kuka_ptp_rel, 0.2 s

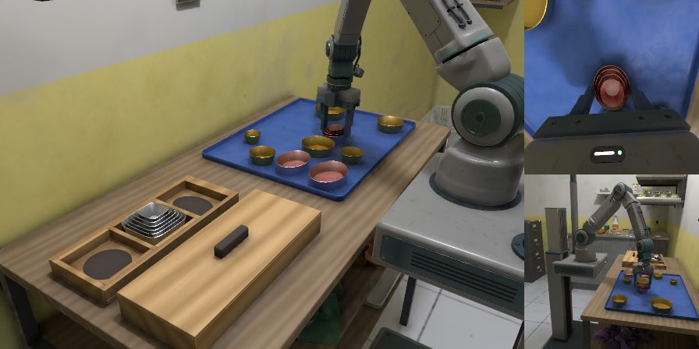R joints 10 38 -24 112 26 35 43, 471 -231 40, 0 0 -100, -100 8 0, 65. Torso joints 524. Base. Camera -45 866 540, 50 -72 -48, -82 -57 0

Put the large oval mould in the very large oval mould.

PTP_REL {A1 -0.67, A2 -1.36, A3 -0.88, A4 -0.08, A5 -0.84, A6 1.46, A7 0.68}
GRIP(59.4)
